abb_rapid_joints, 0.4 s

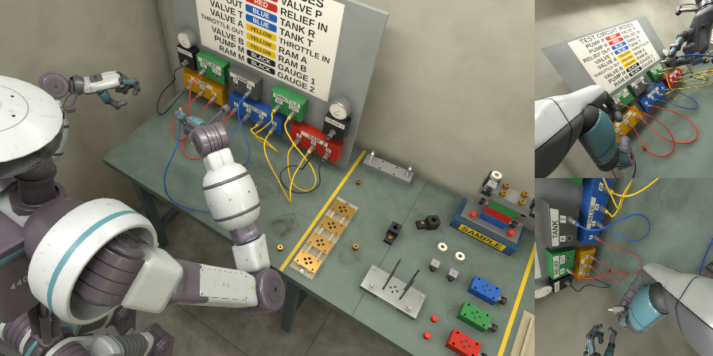R joints 50 25 -36 128 55 -75 152, 583 110 1083, 15 99 -3, 29 -7 -95, 1, tips 22 42 153, 24 72 154, 8 56 78. L joints 21 21 29 125 66 -75 -30, 597 364 1024, 46 -26 -85, -74 42 -53, 19, tips 24 -30 133, 25 -86 135, 9 -55 92. Torso joints 500. Base. Camera -65 -650 2067, 50 32 -80, 56 -83 2
T_ROB_R: MoveAbsJ [49.9,25.5,-36.1,127.5,55.4,-75.2,152.1], vmax, fine, tool0;
T_ROB_R: g_MoveTo 1.1;
T_ROB_R: Set_thumb [22.3,42.4,152.8];
T_ROB_R: Set_index [24.5,72.2,154.5];
T_ROB_R: Set_middle [8.5,55.7,78.3];
T_ROB_L: MoveAbsJ [21.0,21.5,28.6,125.3,65.8,-75.0,-29.7], vmax, fine, tool0;
T_ROB_L: g_MoveTo 19.3;
T_ROB_L: Set_thumb [24.3,-30.5,133.4];
T_ROB_L: Set_index [25.5,-85.8,135.0];
T_ROB_L: Set_middle [8.5,-54.6,92.5];
Set_torso [499.7];
Set_base [0.0,0.0,0.0];

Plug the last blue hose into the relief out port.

T_ROB_R: MoveAbsJ [51.1,17.7,-42.9,123.6,41.6,-85.2,159.7], vmax, fine, tool0;
T_ROB_R: g_MoveTo 0.0;
T_ROB_R: Set_thumb [26.8,64.4,144.9];
T_ROB_R: Set_index [28.1,51.2,145.8];
T_ROB_R: Set_middle [8.5,55.7,78.2];
T_ROB_L: MoveAbsJ [21.0,21.4,28.6,125.3,66.0,-74.9,-29.8], vmax, fine, tool0;
T_ROB_L: g_MoveTo 19.1;
T_ROB_L: Set_thumb [24.3,-30.1,133.4];
T_ROB_L: Set_index [25.1,-86.0,134.8];
T_ROB_L: Set_middle [8.5,-54.6,91.8];
Set_base [0.0,-0.1,0.0];
